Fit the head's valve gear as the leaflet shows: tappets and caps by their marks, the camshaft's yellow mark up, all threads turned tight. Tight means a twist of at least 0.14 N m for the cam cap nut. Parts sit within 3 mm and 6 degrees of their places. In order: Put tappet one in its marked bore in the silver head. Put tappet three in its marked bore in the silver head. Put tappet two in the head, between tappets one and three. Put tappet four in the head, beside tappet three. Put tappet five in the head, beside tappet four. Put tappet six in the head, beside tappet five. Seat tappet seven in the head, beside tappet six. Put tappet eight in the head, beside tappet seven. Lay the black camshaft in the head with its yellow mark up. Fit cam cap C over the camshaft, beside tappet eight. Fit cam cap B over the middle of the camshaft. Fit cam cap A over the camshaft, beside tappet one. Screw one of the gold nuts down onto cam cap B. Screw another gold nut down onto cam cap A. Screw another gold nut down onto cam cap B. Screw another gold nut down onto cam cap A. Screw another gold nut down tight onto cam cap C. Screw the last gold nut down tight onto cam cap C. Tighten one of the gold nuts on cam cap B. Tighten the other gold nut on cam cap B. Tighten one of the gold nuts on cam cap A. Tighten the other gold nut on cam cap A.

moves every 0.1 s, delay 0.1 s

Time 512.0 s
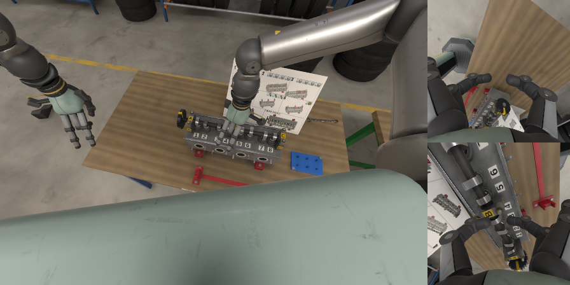C564 R522642339500600500447500415025t500477629i523602629m500521630r477601631e586536330 L393621333500600500481500598023t500521629i523397629m500481631r477398629e365527269

R501514499t500503499i500500501m500496499r500502498
R501507499t500509497i500498502m500489495r500501499
Rt500500501i500500499m500502501r500503497
Rt500499501r500504496
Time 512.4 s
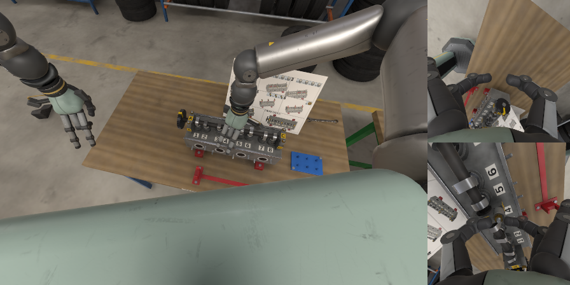C564 R522648339500600500448500415015t500481628i523601630m500514628r477599632e584540331 L393621333500600500481500598023t500521629i523397629m500481631r477398629e365527269

Rt500499502m500504503
Rt500504501m500502502r500504496
Rm500501501
Rt500506500
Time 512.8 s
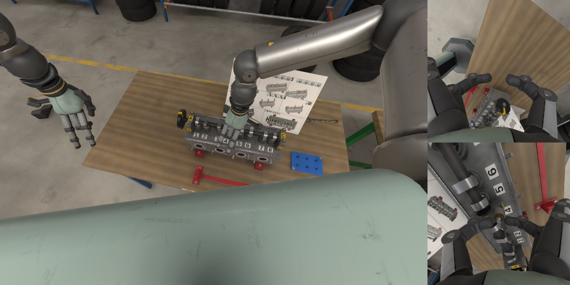C564 R522648339500600500448500415016t500482629i523598633m500517630r477598633e585540331 L393621333500600500481500598023t500521629i523397629m500481631r477398629e365527269

hold
Rt500503500
Rt500501498i500504497m500494497r500504496
Rt500501498i500503498r500503497
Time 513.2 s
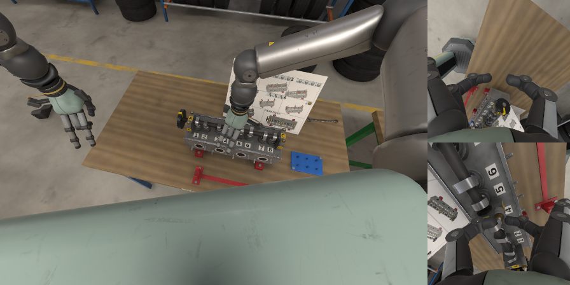C564 R522648339500600500447500415012t500487629i523598633m500517631r477598633e585540331 L393621333500600500481500598023t500521629i523397629m500481631r477398629e365527269

Ri500502498r500502498
Rt500502499m500497499
Ri500499500m500497499
Rt500503499m500496499r500503498
